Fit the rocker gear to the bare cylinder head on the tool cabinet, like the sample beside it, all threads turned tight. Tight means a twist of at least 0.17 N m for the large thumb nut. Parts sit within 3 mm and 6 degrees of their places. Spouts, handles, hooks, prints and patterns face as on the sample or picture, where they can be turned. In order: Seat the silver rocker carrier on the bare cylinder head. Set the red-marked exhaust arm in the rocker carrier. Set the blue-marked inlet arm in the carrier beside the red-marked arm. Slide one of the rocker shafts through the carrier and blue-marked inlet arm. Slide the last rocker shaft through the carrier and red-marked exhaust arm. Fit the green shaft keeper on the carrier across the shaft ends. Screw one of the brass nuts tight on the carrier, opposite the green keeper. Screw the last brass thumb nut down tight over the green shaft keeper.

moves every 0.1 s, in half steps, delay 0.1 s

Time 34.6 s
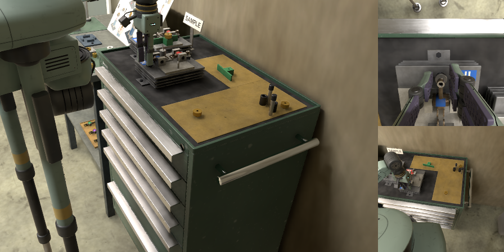C535 R475615515500600500448500586026e393584533

R541456474500454500500
R559472466500440500500e556446492
R565490463498434500500e568470507
R565500465496432500500e573488517
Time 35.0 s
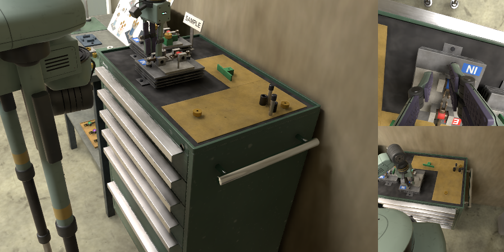C535 R485608509499600500421500562026e404573532

R561504466496432500500e575502521
R559508466496432500500e575516525
R555510466494432500500e565512517
R555510468492430500500e559512514
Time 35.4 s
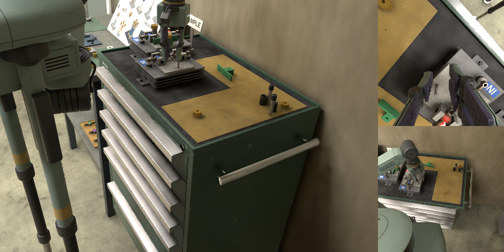C535 R498609502499600496401500515026e420574536

R551510470490432498500e555522516
R553510470490432496500e549526516
R553510470488432494500e538522511
R549510470488434492500e530526511
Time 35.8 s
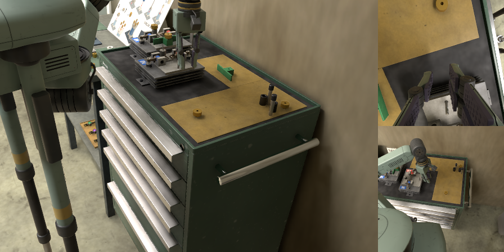C535 R509610496503599490405500469026e429577538

R551508470486432489500e529532513
R553508470485434485500e520526511
R553508472485434483500e514522509
R551508472485438479500e506522510
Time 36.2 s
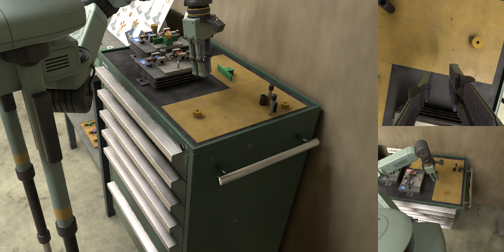C535 R521613488519597485436500424026e436583541

R553510470485438473500e496506502
R555510470487440466500e496504502
R555508472489444462500e502508504
R559508472492448454500e514512503
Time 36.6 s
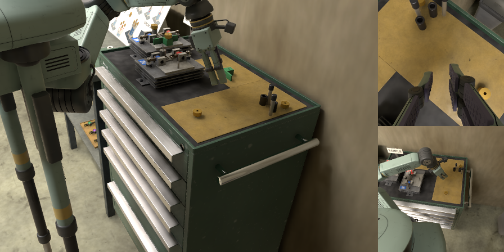C535 R533615482545589490477500403026e437585541

R561508472498454450500e528508499
R563508468502460444500e548516500
R567508465504468438500e568522495
R569506463507478436500e584522487
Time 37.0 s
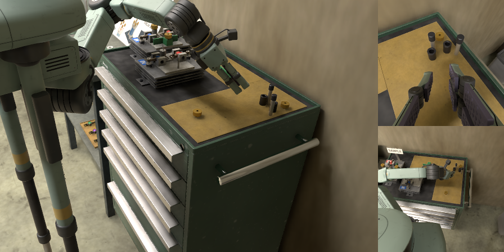C535 R545617476572569506507501400026e443587541

R567506461510486440500e589520480
R553504466508492454500e577518481
R537502477507498468500e555520484
R520502489503500482500e528512491
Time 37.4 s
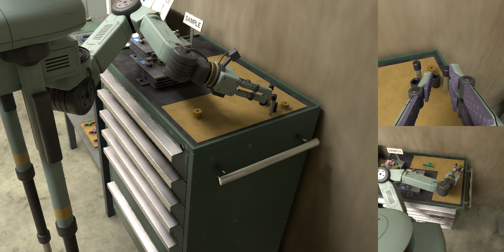C535 R560618467593531519520500402026e464592537

hold
hold
hold
R508506502
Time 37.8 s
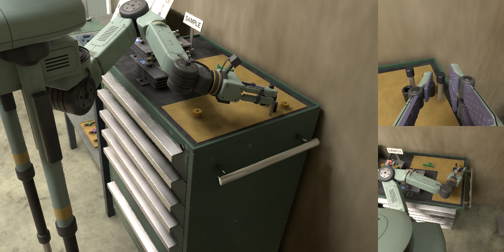C535 R561618467595526519520499402026e465593536

R516514503
R518516505
R516512505
hold
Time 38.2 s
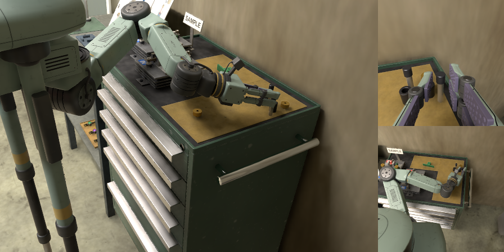C535 R564621467595526519520499402026e466594536

R502502500
hold
hold
R500500500500500500481
hold
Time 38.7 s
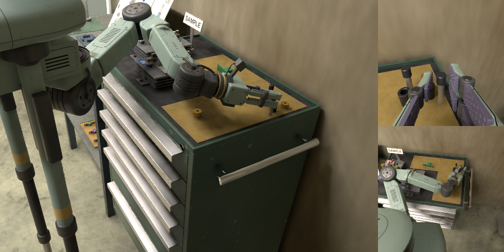C535 R565621468595526519520500402026e467595536

hold
hold
hold
hold
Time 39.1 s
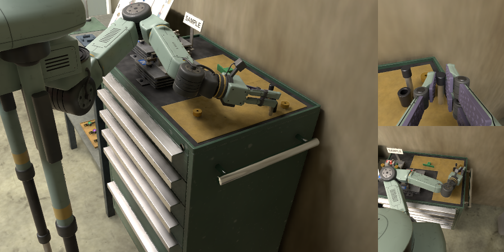C535 R565621468595526519520500402014e467595536

hold
hold
R500498500
R500482500
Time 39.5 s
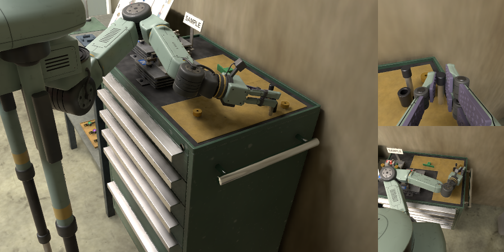C535 R565621468595526519520500402014e467595536

R500464500
R500452500
R494452502500502502500e480472499
R467468515499512516500e433474519
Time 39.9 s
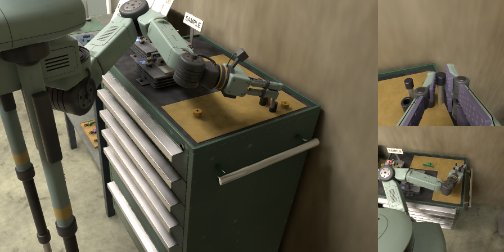C535 R565612468595527518519500402014e464591536

R437484530497524532500
R421496537498534544500
R419502535498538548500
R423504533502540550500e406506512
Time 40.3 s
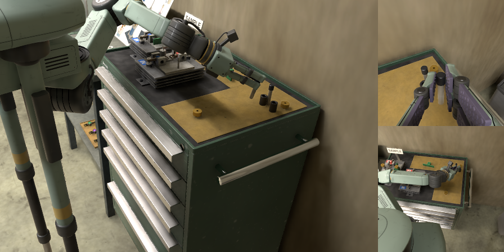C535 R550611475584554498497501400014e437587542

R425504531506540552500e450516508
R429504531510540552500
R431506529512542552500
R431506529516542551500
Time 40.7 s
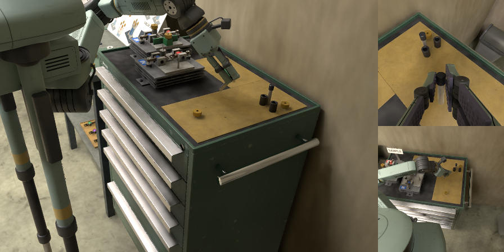C535 R534611482555582481466501406014e431590543

R431506531522542549500
R429506533526540547500
R429506535530540545500
R427506535534540543500
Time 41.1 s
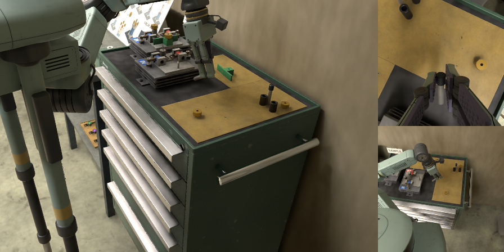C535 R518612489518597487439501421014e435584541

R425508537536538539500
R420510541537538537500
R420510543537536533500
R437514534529526523500
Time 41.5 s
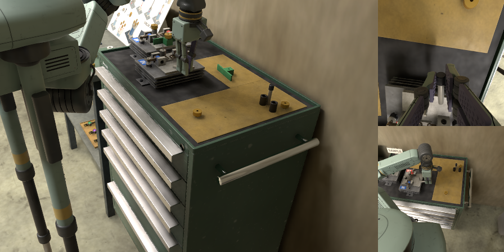C535 R504614496494599508421501439014e435579539

R457516524521518515500
R478510513
hold
R500500500
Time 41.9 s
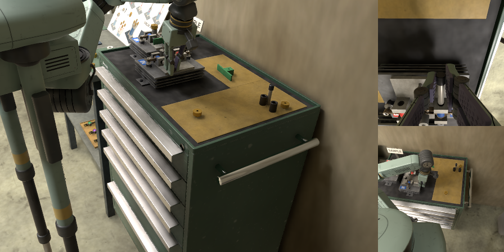C535 R496616500487597521415500448014e433578538

hold
hold
R498504504
R496506508
R492504510
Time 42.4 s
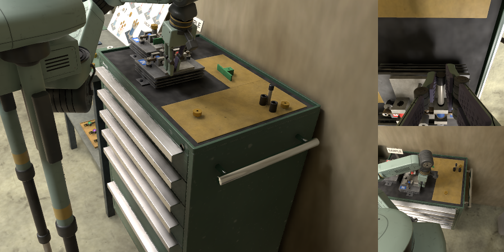C535 R496617501487597521415500448014e432579539

R490502512
R491500516e484502501
R489500518e476494497
R489498518e472486493
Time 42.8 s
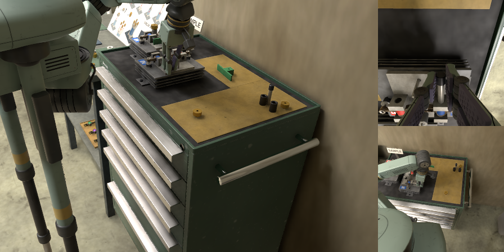C535 R493617504487597521415500448014e428579539

R487498521e472490493
R487500523502500502500e474498497
R489500518e482500499
R492498510
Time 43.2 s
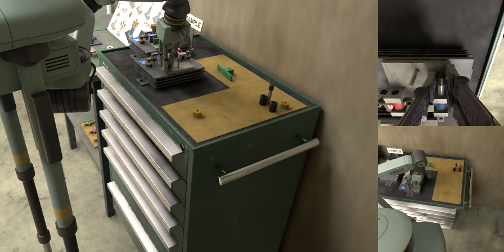C535 R491617509486597522415500448014e422578538

R498498504
hold
hold
R500500500500500500510
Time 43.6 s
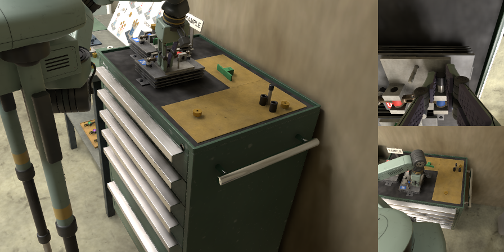C535 R490617509486597522415500448014e422578538

R500500500500500500508
hold
hold
R502500496
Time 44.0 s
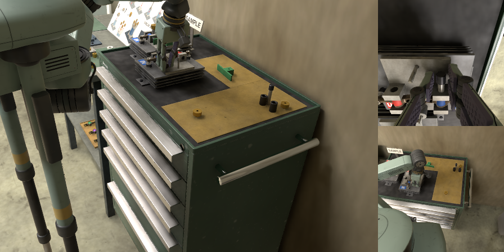C535 R490617509486597522415500448022e422578539

R511500482
R517500467
R501500468
R481500477
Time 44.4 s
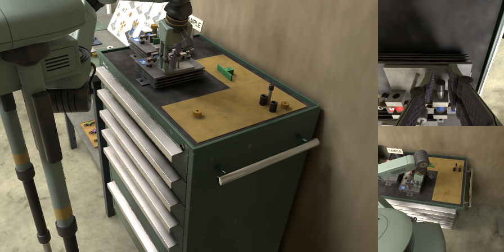C535 R493617505486597522415500448022e425577538

R478500495
R486500509
R491500516
R489500518
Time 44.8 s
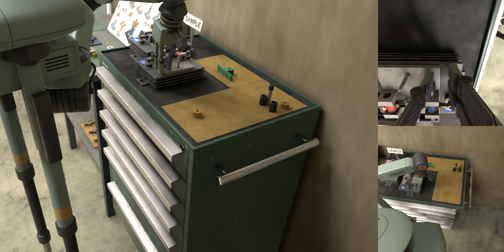C535 R489617504486597522415500448022e423577538

R489500516
R492500512
R496500508
R498500504500500500500
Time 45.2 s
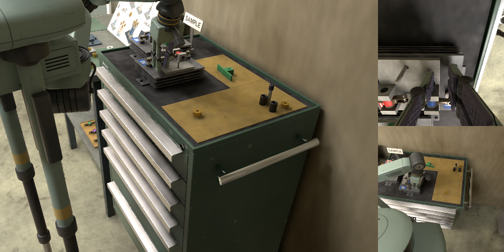C535 R487617507487597522415500448022e419579538

hold
hold
R502484498502500500503
R510472492500498498500
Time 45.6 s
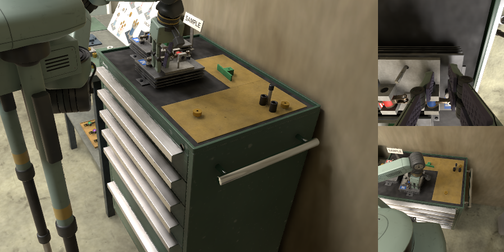C535 R487617507487597521414500448022e419579539

R537478481488486492500
R567490471475472483500
R583500469469462473500
R587506467465458467500
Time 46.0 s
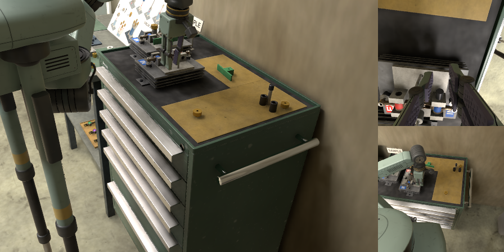C535 R499613501496600505426500433025e425578538

R585508469464456461500
R583508471468454457500
R579506471472452453500
R575506473476454451500
